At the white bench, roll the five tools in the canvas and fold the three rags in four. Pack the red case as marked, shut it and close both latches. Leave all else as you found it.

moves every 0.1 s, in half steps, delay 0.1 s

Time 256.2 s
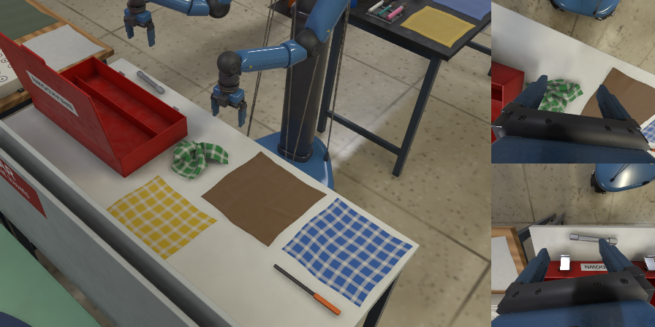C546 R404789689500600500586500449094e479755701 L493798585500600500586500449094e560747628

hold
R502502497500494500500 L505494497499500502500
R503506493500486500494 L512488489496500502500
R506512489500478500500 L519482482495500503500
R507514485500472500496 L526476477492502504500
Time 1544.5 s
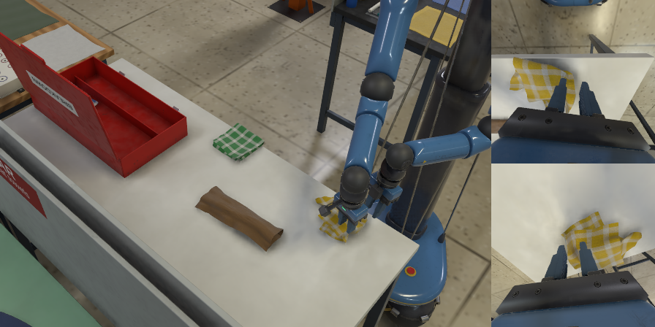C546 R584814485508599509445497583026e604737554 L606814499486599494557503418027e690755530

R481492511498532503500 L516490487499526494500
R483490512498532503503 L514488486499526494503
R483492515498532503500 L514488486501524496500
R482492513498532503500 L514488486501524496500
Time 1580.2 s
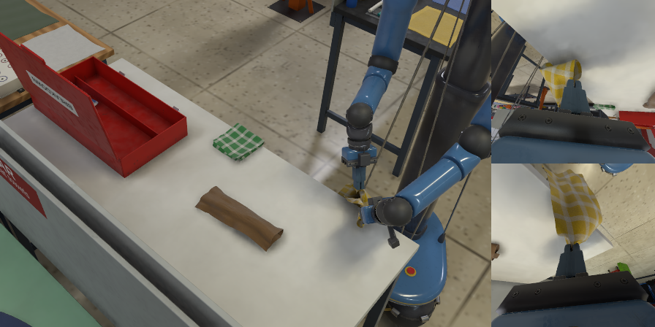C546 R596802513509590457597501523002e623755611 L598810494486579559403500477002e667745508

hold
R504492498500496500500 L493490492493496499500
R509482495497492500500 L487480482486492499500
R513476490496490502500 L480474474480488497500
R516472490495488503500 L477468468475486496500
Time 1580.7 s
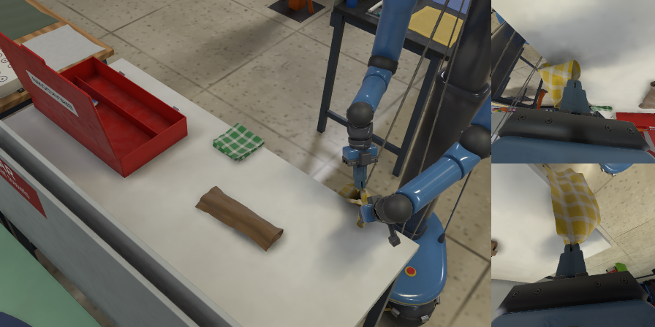C546 R597800512510589457597501526002e622755611 L597808492485583554403499474002e668746508

R517468488495488503500 L475464464473486496500
R517470488496488502500 L476464466474486497500
R520468485494488501500 L482464465478484498500
R523468480492488501500 L486464463482484501500
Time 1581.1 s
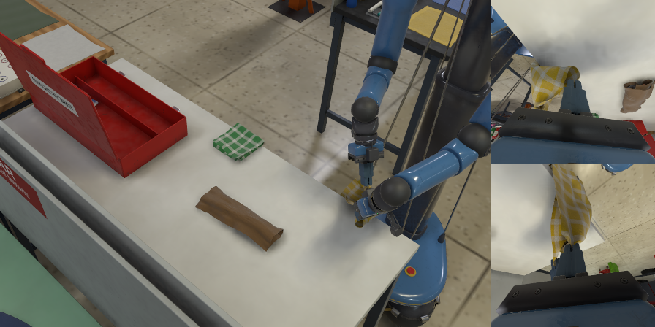C546 R600793510512588454594505534002e622755610 L592800484483592535407496464002e667746510

R524466476492488501500 L492462463483484505500
R526466474493488499500 L497460462485484509500
R529466477493486499500 L498460460488484508500
R529464477492488501500 L497460462488486508500
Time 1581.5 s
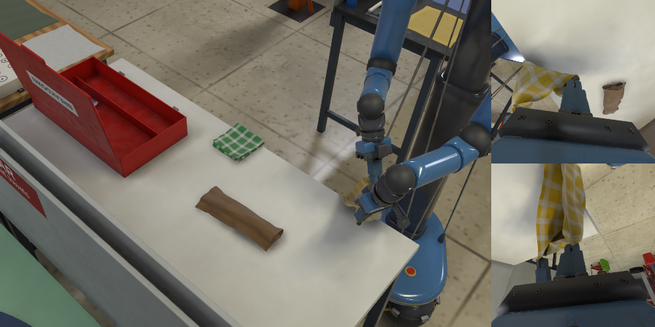C546 R606786505516585451590507542002e621755607 L589792476476595520412488454002e668746510

R527464476492488501500 L497460462487486507500
R527466476490488500500 L497460462487484507500
R527466476491488498500 L497460462487484507500
R527466476493488499500 L499460463488484508500
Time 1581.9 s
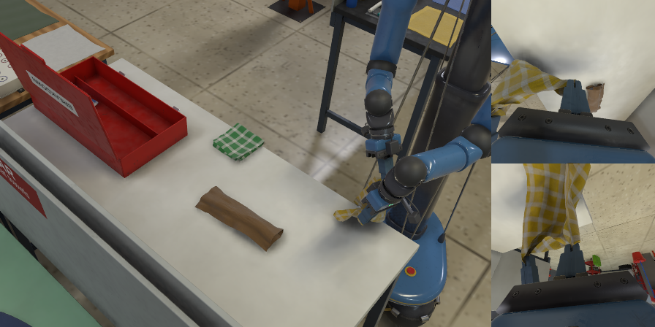C546 R612778499521582447586511550002e620755604 L589783467469595508419478446002e669746510

R528468474493488499500 L504462463490486510500
R531468471491488498500 L513464462493488509500
R529470470491490498500 L517464463495488509500
R529472470491490498500 L519464464495490509500
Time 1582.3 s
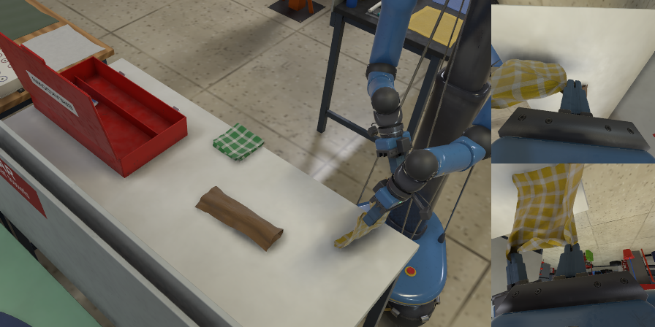C546 R618771494527579444581513557002e619755599 L590774459463593497427469439002e670746509

R531472471493490497500 L519466464495490509500
R531470471493492497500 L519466464495490509500
R531470471491492498500 L519464464495490509500
R532472469493490499500 L520464462497488510500
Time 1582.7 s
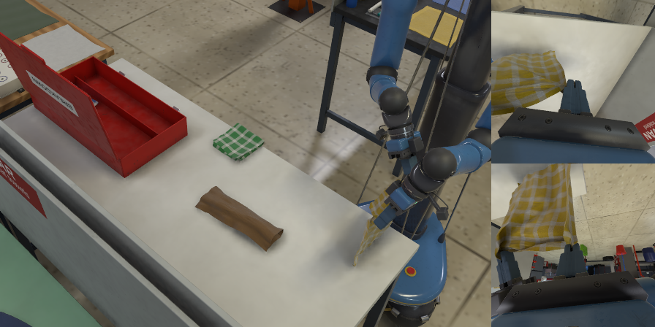C546 R625765487532575442577515562002e618754593 L594767451457590491434462435002e672747507

R532472469494490498500 L519466464497488510500
R531472471493490497500 L520466465495490509500
R534478471493492497500 L524474463497492507500
R536486467494496498500 L529484464498496506500
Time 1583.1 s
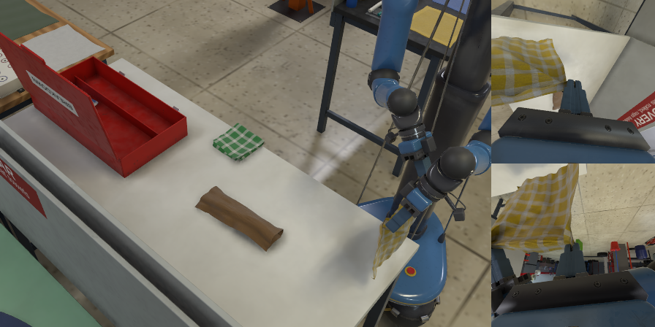C546 R632759480537571440572518567002e618753586 L599759442451586485443455431002e674746504

R537494466 L536492465498498503500
R539498467497500498500 L539498464498498503500
R538498469495500496500 L536500467
R532500472497500498500 L534500471
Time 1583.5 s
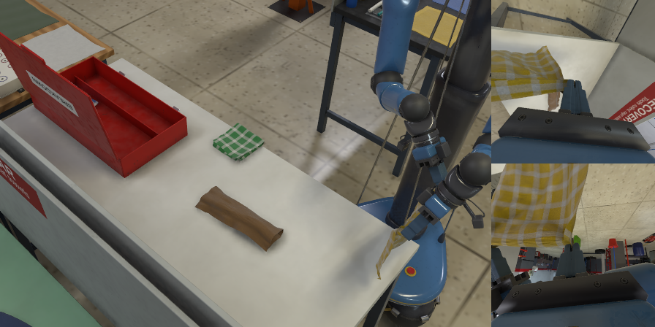C546 R640757472540568438572519567002e620751580 L606757434449584482446452431002e677746501

R526500477497500498500 L527500476
R519498482 L519500482
R512498492
L501498498499500502500
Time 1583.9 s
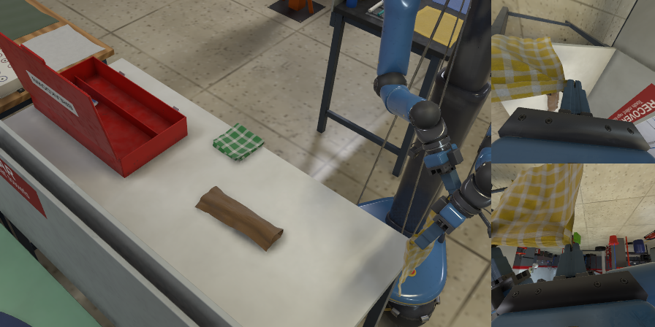C546 R647757467541566437572520567002e621750577 L612757429448584482446452431002e679746499

hold
hold
L500500500
hold
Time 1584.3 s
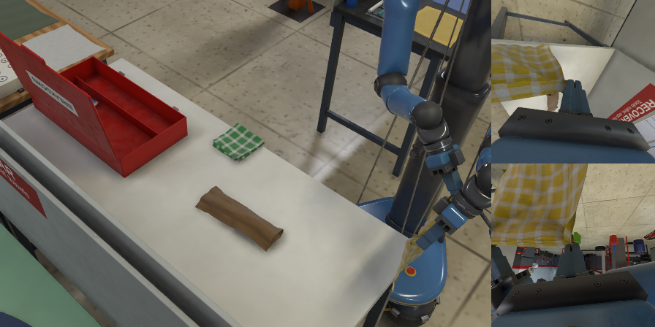C546 R647757466541566437572520567002e621750577 L613757428448583482446452431002e679746499

hold
hold
hold
hold
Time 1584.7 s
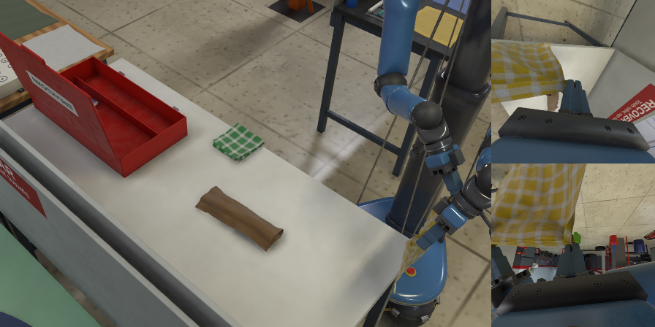C546 R647757466541566437572520567002e621750577 L613757428448583482446452431002e679746499

hold
hold
hold
hold
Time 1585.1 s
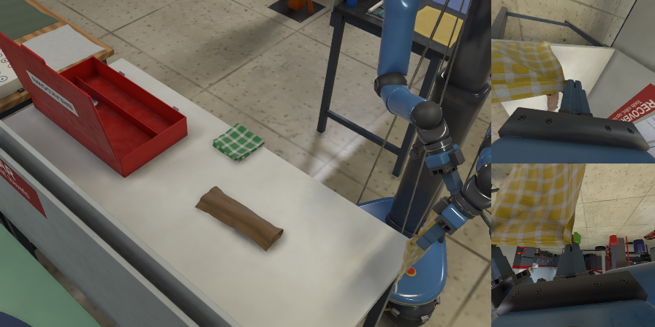C546 R647757466541566437572520567002e621750577 L613757428448583482446452431002e679746499

hold
hold
hold
hold
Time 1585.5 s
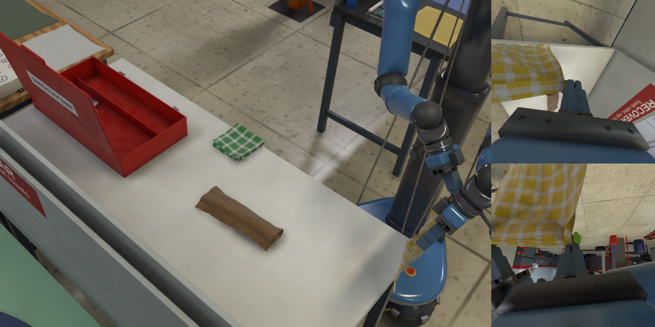C546 R647757466541566437572520567002e621750577 L613757428448583482446452431002e679746499

hold
hold
hold
hold
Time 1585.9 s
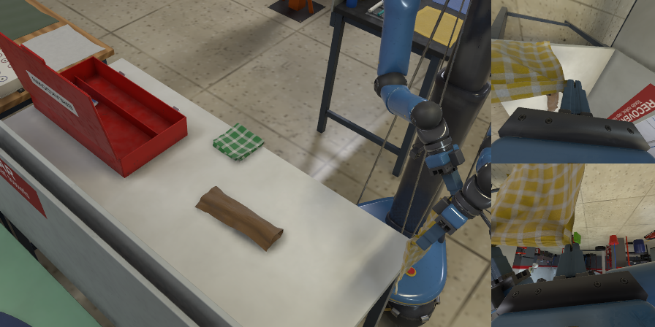C546 R647757466541566437572520567002e621750577 L613757428448583482446452431002e679746499

hold
hold
hold
hold
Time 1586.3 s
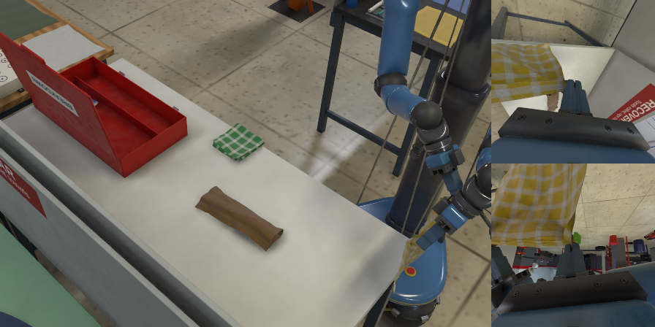C546 R647757466541566437572520567002e621750577 L613757428448583482446452431002e679746499

hold
hold
R508500493 L508500493
R517500485498498499500 L517500485502500501500
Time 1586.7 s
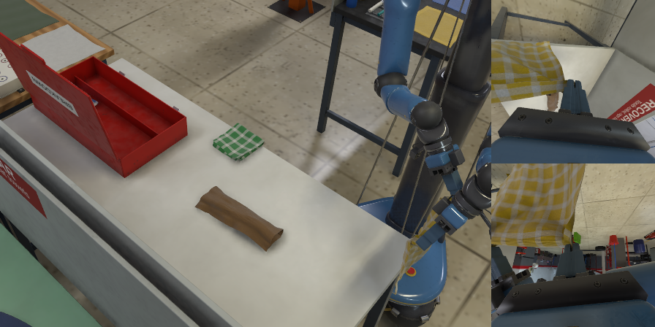C546 R647757466541566437572520567002e621750577 L613757428448583482446452431002e679746499

R525500479498498496500 L524498476
R531500474498500493500 L530498472503500500500
R532500472 L531500471503500500500
R530502472498498496500 L530502472
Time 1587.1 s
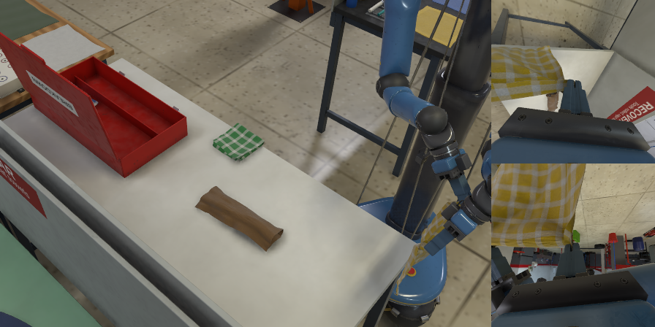C546 R652757462543564436572518567002e622749573 L618757424448584483446453430002e681745496

R523512480 L523512477502500497500
R516522487502498497500 L517524482503500493500
R512532492 L512532489502500491500
R507538495504498498500 L507538495503498490500
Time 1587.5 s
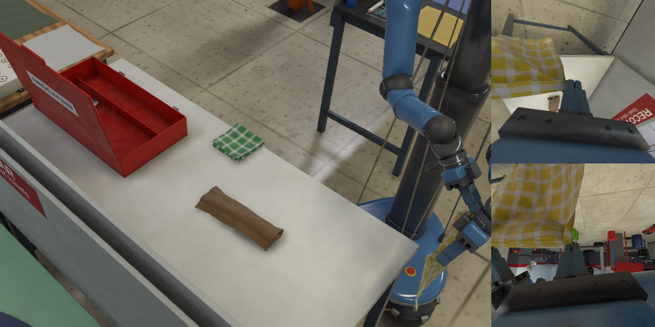C546 R657760457545563437572516568002e624747570 L623760419450585486445456429002e682744493

R500540503506498499500 L499540502502498488500
R494540508506498502500 L492540507500500490500
R491538508506500502500 L494538508501500493500
R492534507506500502500 L492534507499498494500
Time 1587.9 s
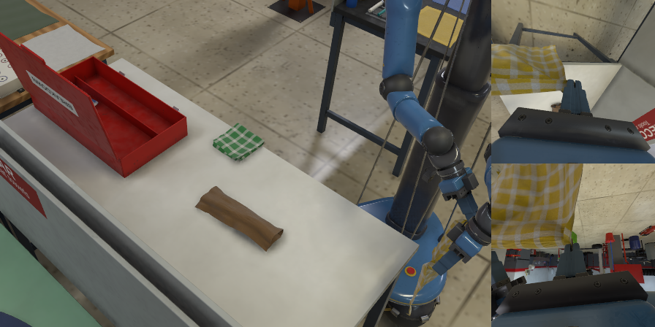C546 R658769457546565440571514569002e624748570 L623769418457589487442461428002e681744494

R495528506 L493528505499498494500
R496522505503500502500 L496520505499500494500
R498512503 L498510503
hold
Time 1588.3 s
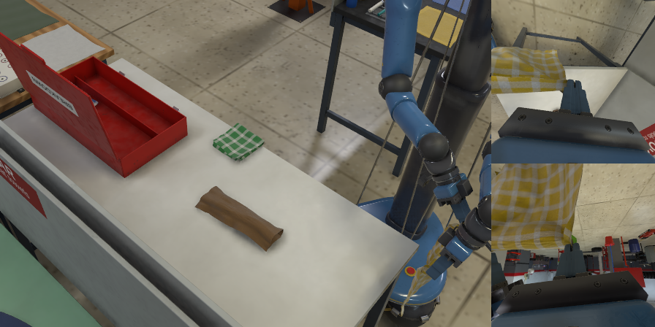C546 R656775458545568442571513570002e623748571 L622775420461591486440464428002e680744495

hold
hold
hold
hold
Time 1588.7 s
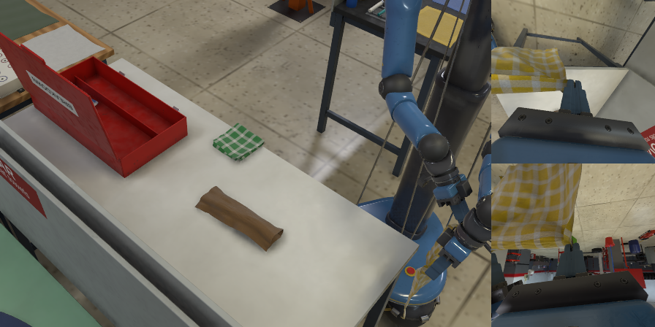C546 R656776458545568442571513570002e623748571 L622776420462591486440464428002e680745496

hold
hold
hold
hold
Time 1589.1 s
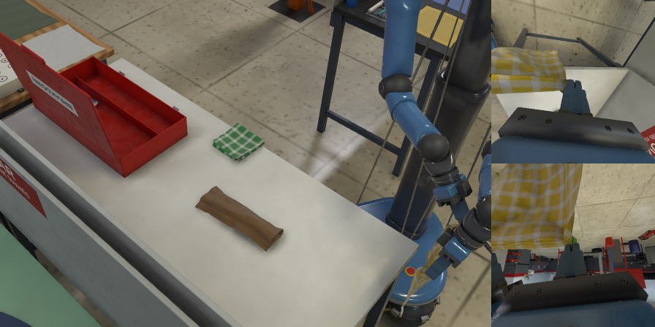C546 R656776458545568442571513570002e623748571 L622776420462591486440464428002e680745496

hold
hold
hold
hold
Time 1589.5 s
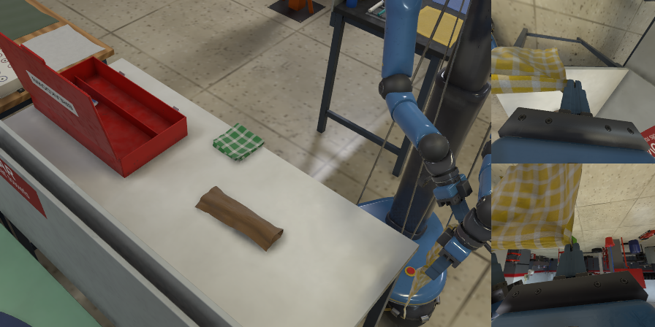C546 R656776458545568442571513570002e623748570 L622776420462591486440464428002e680745496

hold
hold
hold
R500500503 L499500502
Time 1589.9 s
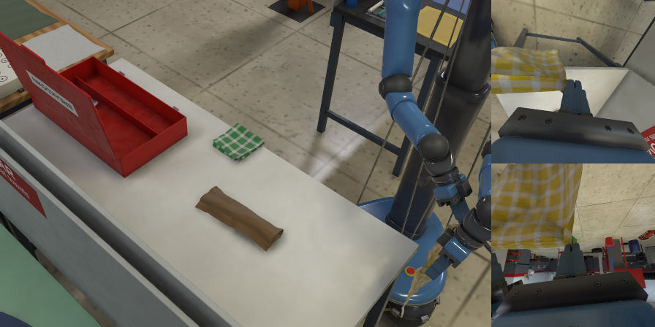C546 R656776458545568442571513570002e623748570 L622776420462591486440464428002e680745496

R494506508503500502500 L492506507500498497500
R486514514506500502500 L486514514499498494500
R480520522507500503500 L480520522499500492500
R473524527509500507500 L473524527497500490500
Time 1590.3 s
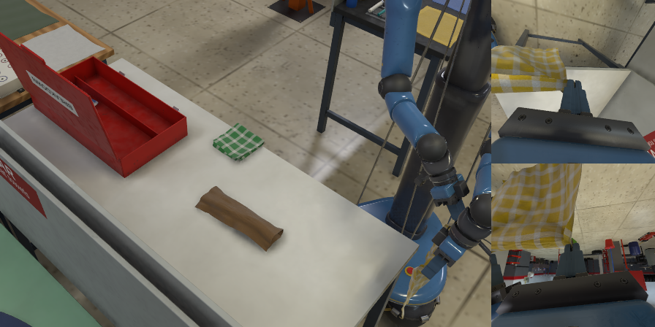C546 R654778460544571444570512570002e623748571 L620778422464592486439466428002e679745497

R472526529511500509500 L472526526497498490500
R472526529511500506500 L473526527497498490500
R472524529509498505500 L472524529499498492500
R472522529508498506500 L469522529498500493500
